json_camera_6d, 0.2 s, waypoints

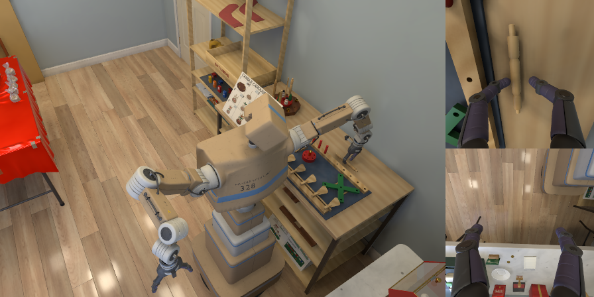R -185 484 1186, -2 69 72, 86 -36 37, 126, tips 0 -74 146, 0 74 147. L 742 70 1889, -5 66 75, 85 -37 37, 32, tips 0 24 146, 0 -24 146. Base. Camera 1417, 2 -70 -72
{"right": {"position": [-0.185, 0.484, 1.186], "rotation": [-0.515, -0.623, 0.588, 0.857, -0.359, 0.370], "gripper": 0.126, "thumb": [0.000, -0.074, 0.146], "index": [0.000, 0.074, 0.147]}, "left": {"position": [0.742, 0.070, 1.889], "rotation": [-0.521, -0.660, 0.541, 0.852, -0.367, 0.374], "gripper": 0.032, "thumb": [0.000, 0.024, 0.146], "index": [0.000, -0.024, 0.146]}, "base": [0.000, 0.000, 0.000]}

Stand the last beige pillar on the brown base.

{"right": {"position": [-0.185, 0.484, 1.186], "rotation": [-0.515, -0.622, 0.589, 0.857, -0.360, 0.369], "gripper": 0.126, "thumb": [0.000, -0.074, 0.146], "index": [0.000, 0.074, 0.147]}, "left": {"position": [0.744, 0.071, 1.888], "rotation": [-0.492, -0.814, 0.308, 0.849, -0.371, 0.375], "gripper": 0.032, "thumb": [0.000, 0.025, 0.146], "index": [0.000, -0.024, 0.147]}, "base": [0.000, 0.000, 0.000]}
